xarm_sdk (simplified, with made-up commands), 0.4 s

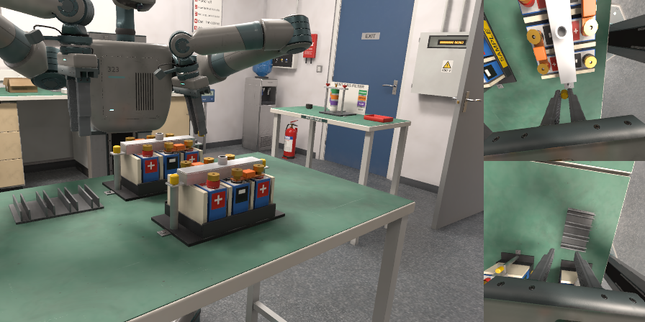R 505 -201 202, 0 0 -100, -98 -20 0, 50. L 361 152 156, -4 25 -97, -98 -21 -1, 18. Base. Camera 1440 -287 378, -85 46 -26, 47 88 5
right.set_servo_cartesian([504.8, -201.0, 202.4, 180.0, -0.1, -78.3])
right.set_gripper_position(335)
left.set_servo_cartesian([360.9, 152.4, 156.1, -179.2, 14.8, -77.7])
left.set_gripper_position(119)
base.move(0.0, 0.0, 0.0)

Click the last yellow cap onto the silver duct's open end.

right.set_servo_cartesian([505.0, -200.6, 202.4, 180.0, -0.2, -78.3])
left.set_servo_cartesian([347.6, 139.9, 150.1, -179.8, 14.6, -77.8])
left.set_gripper_position(0)
